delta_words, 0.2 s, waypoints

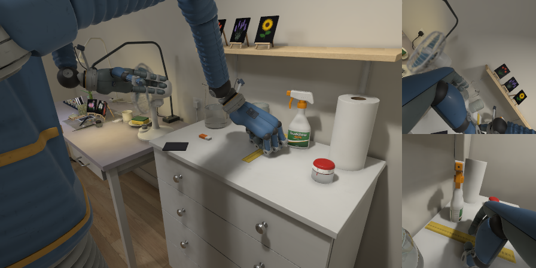R 246 461 901, 25 93 26, 70 1 -71, 14, tips 29 44 176, 32 97 178, 11 70 119, -19 65 106. L -210 201 1025, 94 15 -31, -29 -18 -94, 154, tips 26 17 196, 37 -167 199, 7 -168 200, -22 -169 194. Camera 463, -2 40 92, 100 5 0

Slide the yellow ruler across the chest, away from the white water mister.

R down 2 away 1 close 2t500502500i500496500m500499500r500500500 L right 0
